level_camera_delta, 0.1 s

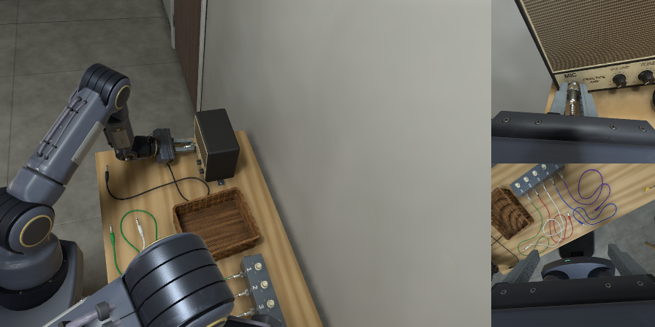R -11 506 72, 0 100 0, -9 0 -100, 110. L -56 972 741, 87 32 38, 29 29 -91, 17. Base. Camera 1791, 12 81 57, 99 -15 0

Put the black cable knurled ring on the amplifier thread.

R501500500500500500500 L502497501480497515511
